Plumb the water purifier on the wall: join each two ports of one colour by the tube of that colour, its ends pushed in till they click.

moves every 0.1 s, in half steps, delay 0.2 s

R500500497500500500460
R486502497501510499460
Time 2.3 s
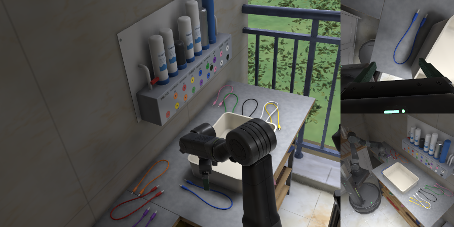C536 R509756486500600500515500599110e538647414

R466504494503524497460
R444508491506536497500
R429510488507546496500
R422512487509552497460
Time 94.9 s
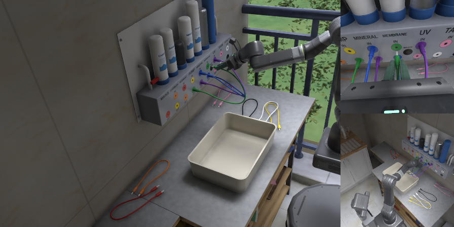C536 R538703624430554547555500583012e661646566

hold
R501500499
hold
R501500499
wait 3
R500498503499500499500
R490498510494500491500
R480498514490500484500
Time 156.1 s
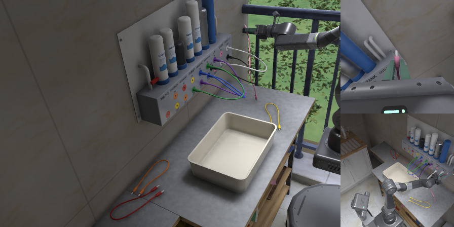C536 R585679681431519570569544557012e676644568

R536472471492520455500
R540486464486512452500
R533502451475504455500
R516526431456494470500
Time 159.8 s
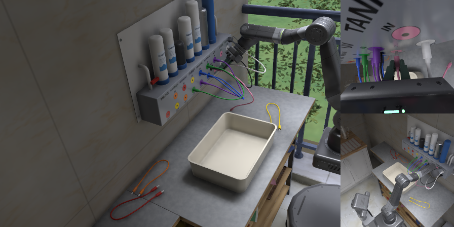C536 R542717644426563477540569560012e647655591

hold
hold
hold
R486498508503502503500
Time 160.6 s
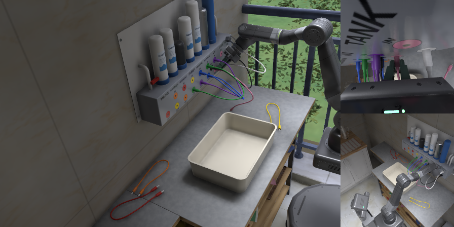C536 R540717645426563477540570560012e644656593

hold
hold
hold
R490498504501504504500
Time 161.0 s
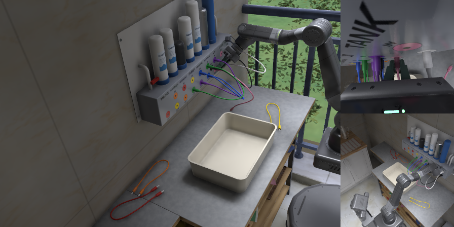C536 R539717646426563477540569560012e644657593

R503498497501500501500
R506498494500500500500
R507498493
hold
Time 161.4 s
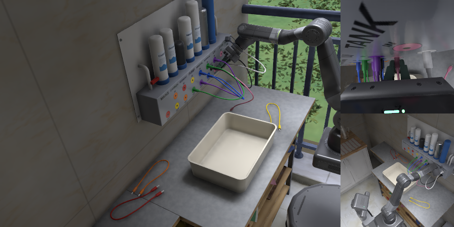C536 R539717646425563477540569560012e645656592

hold
R504498496500498500516
R503498497
hold
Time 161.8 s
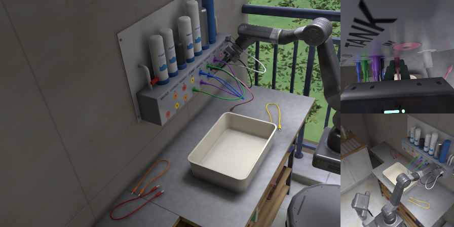C536 R539717646425562478540570560012e645656592

R503498497
hold
hold
hold
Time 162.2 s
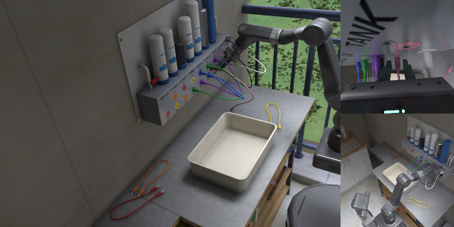C536 R540717645425562477540570560028e645656592

hold
R530474510
R559450523501504499500
R584436538507508499500
R596438546511512497500
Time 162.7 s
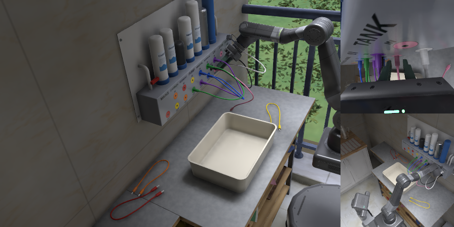C536 R546712648425563478541569560028e649654591

R604444558514520494500
R607456566517528492500
R607478575516534493500
R600504579511538497500
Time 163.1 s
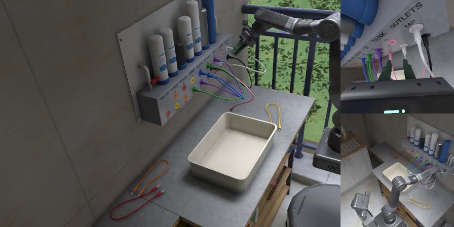C536 R568700661426567496552561560028e662649585

R581548574497536500500
R559586560482532504500
R531614537467522504500
R514624511460512505500
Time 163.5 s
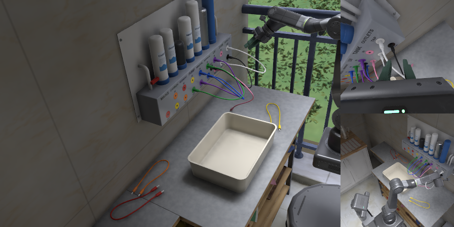C536 R586709676427567513566562542028e667648585

R500628492455504505500
R490626476452500505500
R482624467450498507500
R476620462449500505500
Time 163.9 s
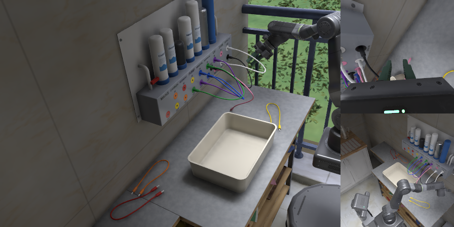C536 R587737676425566494564575515028e661655602

R472614457445506501500
R469606452443514497500
R467594452446522494500
R464584454452526491500
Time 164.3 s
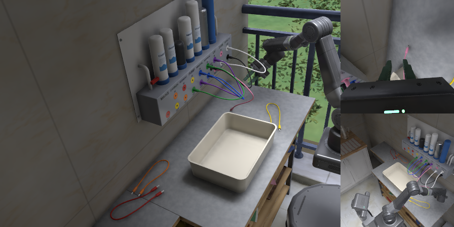C536 R580764667423557472563575480028e652666618

R462574461462520490500
R462562467475514491500
R468544476487508496500
R475528483496504499500
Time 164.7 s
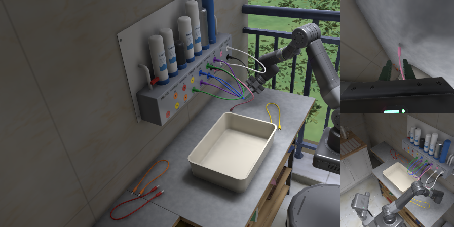C536 R573779660422553468562562451028e645673624

R487514490
hold
hold
R476510490503502497500
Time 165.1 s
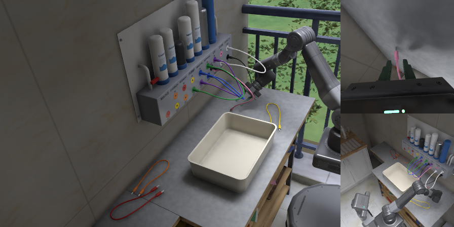C536 R568785657421553468561559447028e640677626

R455524483504504496500
R455526480
R466520486
R479514490
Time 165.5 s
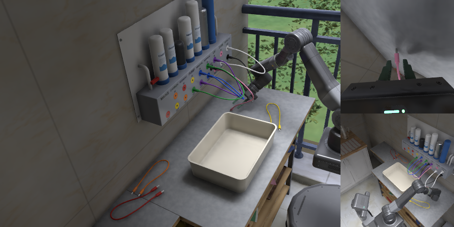C536 R562788655422555470562559447028e637679625

R486510491
R493504496
R497500497
hold
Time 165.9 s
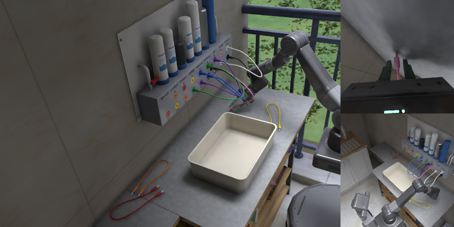C536 R557792653422555471561559447028e632682625

hold
hold
R500498497500500500472
hold
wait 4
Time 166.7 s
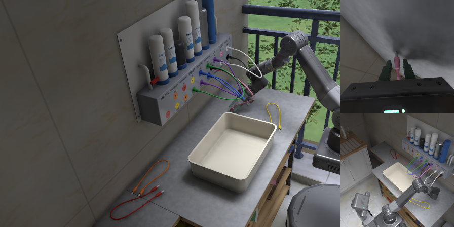C536 R557792653422555470561559447027e632682625

hold
hold
R501468501503498503500
R506436509507496507500
R518410521521486521500
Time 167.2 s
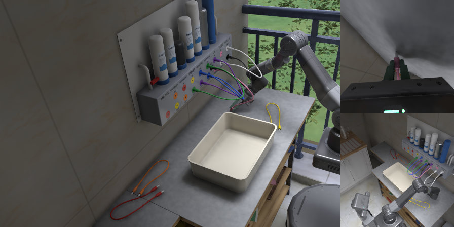C536 R557789653422555470561560448012e633680624

R532402536536474534500
R545410551551472540500
R553420557558476539500
R560416556559488520500
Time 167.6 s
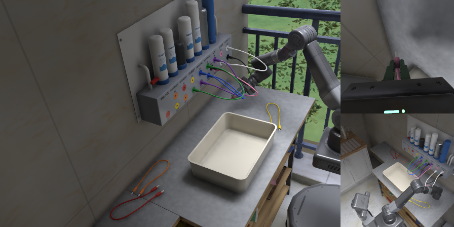C536 R562772659417546470554579470012e640674622

R567408552557500501500
R568398537551512481500
R563394527546520466500
R556388518550520462500
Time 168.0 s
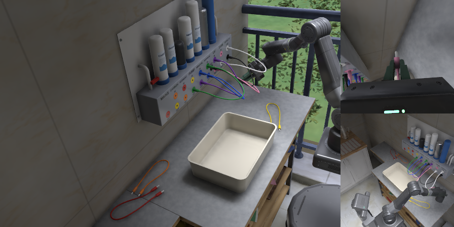C536 R578750672415552489550586513012e656660611

R549384510556512462500
R537380500558502462500
R521380490561494462500
R500384472557486464500
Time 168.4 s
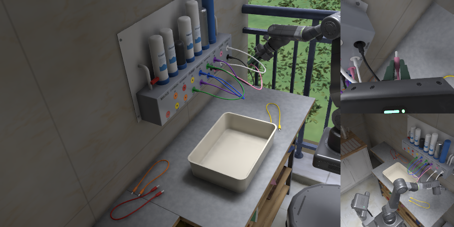C536 R589725675433571521573557538012e666648584

R479390450551480464500
R454414430537470464500
R433442417523464463500
R414478427509464466500
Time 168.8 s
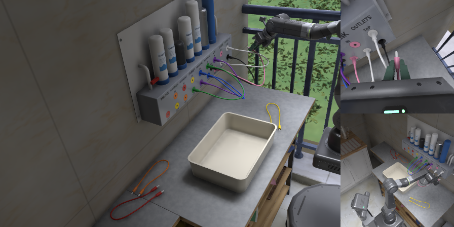C536 R585702665449577539574517565012e672645570

R406504444497466472500
R413522477495476480500
R429526502496486490500
R449524514
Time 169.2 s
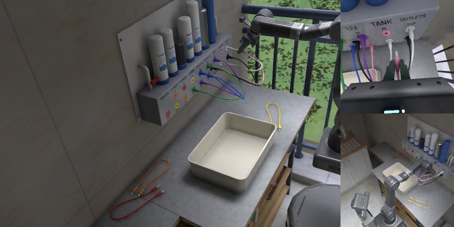C536 R568700653458585531560501580012e664646573

R469516514500498500500
R487506507
R499500501
hold
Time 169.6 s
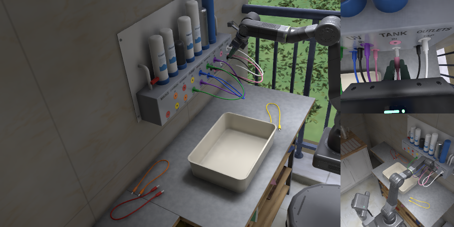C536 R558705656459587528556500583012e651650579

hold
hold
R501498499
R501498499
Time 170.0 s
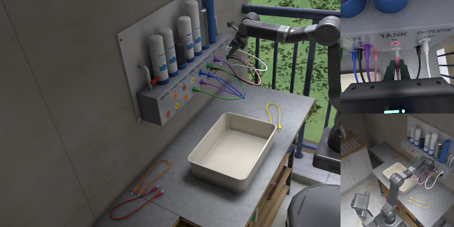C536 R558705656459587528556500583012e651650579

hold
hold
hold
R490498507500498500500
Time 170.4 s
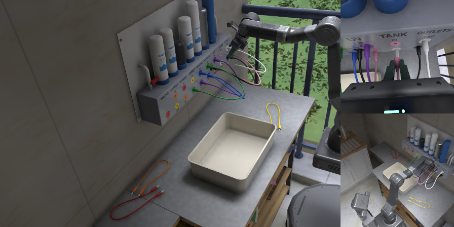C536 R558705657459587528556500583012e651650579

R480498514
R480500514
R486498508
R490496507
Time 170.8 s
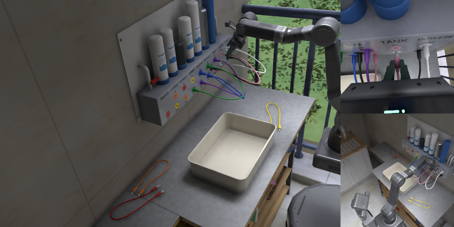C536 R554705659459587528556500583012e648652582

R490498507
R490498507501500501500
R489498508
hold
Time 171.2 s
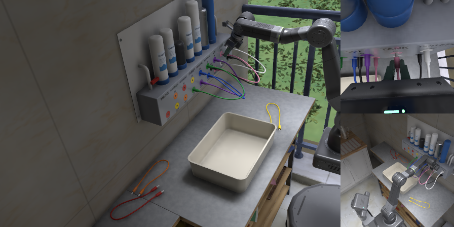C536 R552705660459587527555500583012e646653583

hold
hold
hold
R489498508501500504500
R480498514503500506500
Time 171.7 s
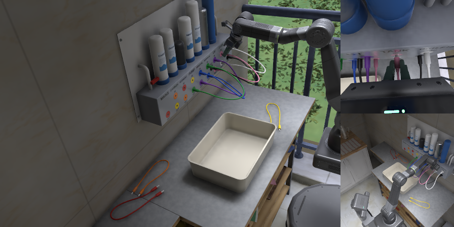C536 R551705661459587527555500583012e644654584

R473498518507500507500
R466496522507502510500
hold
R474496517506500509500
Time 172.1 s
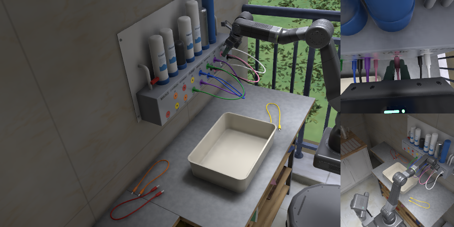C536 R550705662458587528556500583013e642655585

hold
hold
R490496507504500504500
R503498500501500501500
R507498496500500500500
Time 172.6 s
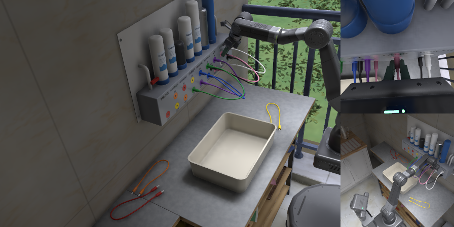C536 R550705662459587528556500583012e643655585

R507498496
hold
hold
R504498499500500500516
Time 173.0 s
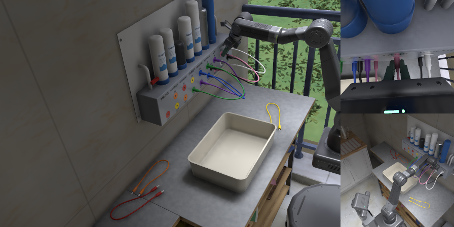C536 R550705662458587528556500583012e644654584

R503498500
hold
R501498499
hold
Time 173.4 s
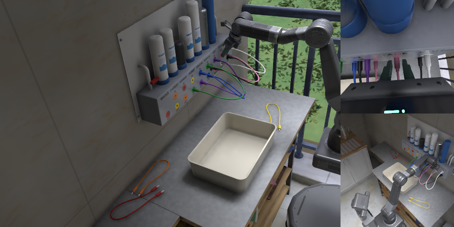C536 R550705662458587528556500583028e644654584

hold
hold
hold
R519466487
R537432475
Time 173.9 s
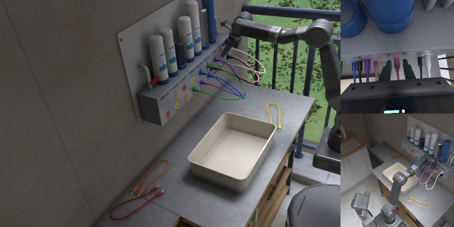C536 R550705662458587528556500583028e644654584

R560416461501500499500
R574426453
R581460446501500499500
R585498444
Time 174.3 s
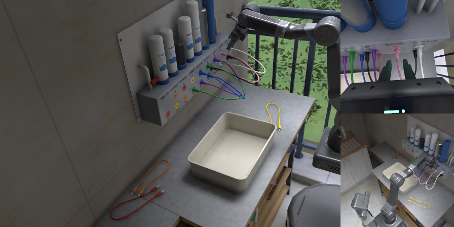C536 R559691655459587528556499583028e651651580

R585518444501500499500
R585524444503500500500
R584532446
R580538447
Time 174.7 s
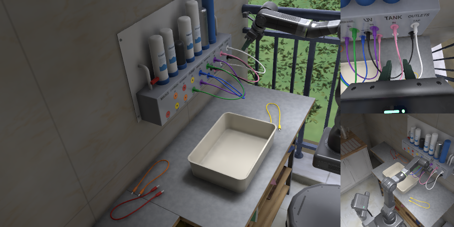C536 R578691643459586529556498583028e670645568

R568540453
R560536458497502500500
R547532468
R533526476497500500500
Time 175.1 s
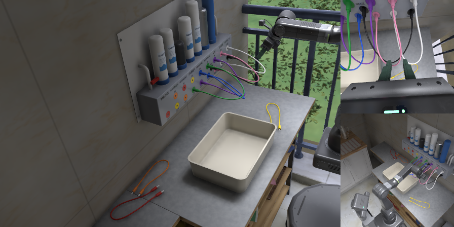C536 R596700631459586530556498583028e691644556

R516514487
R506504497497500500500
hold
hold
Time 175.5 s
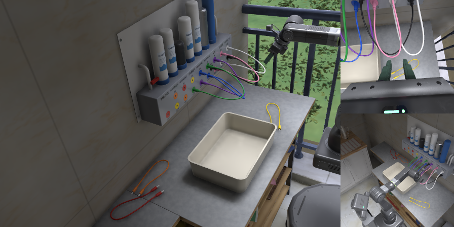C536 R600704628458586528556500583028e696645553

hold
hold
hold
R497500500
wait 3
